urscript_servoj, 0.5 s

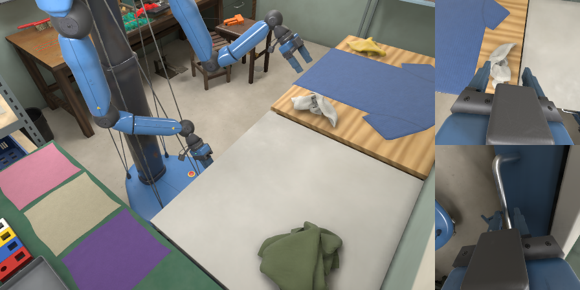R joints -49 -8 81 -36 -53 -22, 399 -13 53, 61 -2 -79, 79 -3 61, 29. L joints 35 14 118 21 -91 -32, 553 451 406, 71 7 -71, -3 -99 -12, 70. Torso joints 710. Base. Camera 928 -618 1047, -44 54 -72, 80 60 -3
servoj([-0.8471, -0.1465, 1.4197, -0.6283, -0.9249, -0.3875]) # right
rq_move(178) # right
servoj([0.6097, 0.2426, 2.0561, 0.3580, -1.5798, -0.5513]) # left
rq_move(64) # left
set_torso([0.710])
set_base([0.000, 0.000, 0.0000])

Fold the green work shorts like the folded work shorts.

servoj([-0.8755, -0.1799, 1.4972, -0.6188, -0.9759, -0.3913]) # right
rq_move(158) # right
servoj([0.6011, 0.2361, 2.0656, 0.3523, -1.5799, -0.5444]) # left
set_base([0.000, 0.000, -0.0001])
